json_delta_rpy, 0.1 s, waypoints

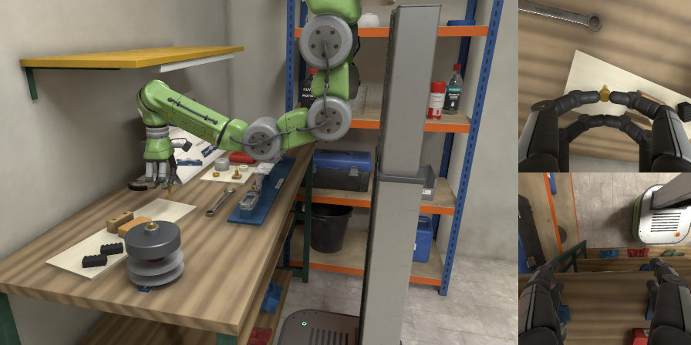R 137 -518 83, 0 0 -100, 0 100 0, 126, tips 18 -74 147, 18 74 147, -18 74 147, -18 -74 147. L 520 206 95, 1 0 -100, -17 99 0, 10, tips 19 13 130, 18 -13 130, -18 -6 130, -18 6 130. Base. Camera 4 1104 505, 24 -91 -35, -97 -25 -1

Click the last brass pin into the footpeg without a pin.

{"right": {"position": {"x": 0.7, "y": 0.3, "z": 0.4}, "rotation": {"roll": -0.1, "pitch": 0.1, "yaw": 0.0}, "index": {"index_x": 0.0, "index_y": -0.1, "index_z": 0.0}, "middle": {"middle_x": 0.0, "middle_y": -0.1, "middle_z": 0.0}}, "left": {"position": {"x": -17.0, "y": -21.5, "z": -0.4}, "rotation": {"roll": -0.3, "pitch": 0.5, "yaw": 1.0}, "grip": 0.00, "thumb": {"thumb_x": 0.0, "thumb_y": -6.9, "thumb_z": -3.8}, "index": {"index_x": 0.0, "index_y": 12.0, "index_z": -6.3}, "middle": {"middle_x": 0.0, "middle_y": 11.1, "middle_z": -6.9}, "ring": {"ring_x": 0.0, "ring_y": -9.8, "ring_z": -6.0}}, "base": {"forward": 0.4, "left": 0.7, "turn_left": 0.0}}
